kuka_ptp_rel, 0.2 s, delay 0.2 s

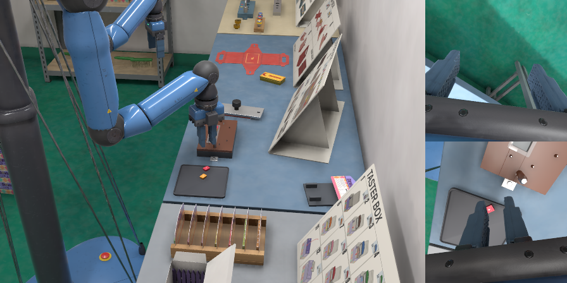R joints -10 -4 114 0 -110 98, 398 -158 82, 0 0 -100, 100 4 0, 24. L joints 34 16 99 0 -115 -34, 445 457 134, 0 0 -100, 0 100 0, 94. Torso joints 755. Base. Camera -133 -1442 965, 33 78 -54, 92 -40 -1

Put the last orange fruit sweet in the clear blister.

R: PTP_REL {A1 4.65, A2 -2.91, A3 0.99, A4 0.24, A5 1.91, A6 -12.72}
R: GRIP(26.9)
L: PTP_REL {A1 0.01, A2 0.03, A3 -0.06, A4 0.01, A5 0.03, A6 -0.01}
